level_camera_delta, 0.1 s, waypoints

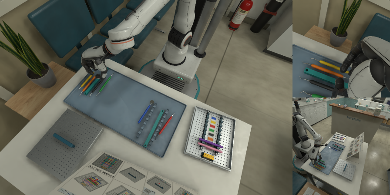R -233 637 453, -13 97 -21, -85 0 53, 6, tips 25 47 155, 25 86 157, 9 62 105, -14 57 94, -30 55 84. Base. Camera 682, 4 88 47, 100 -4 0

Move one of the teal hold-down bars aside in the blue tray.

R500508498500499501499t500500500i500500500m500500500r500500499l500500500 B500500500
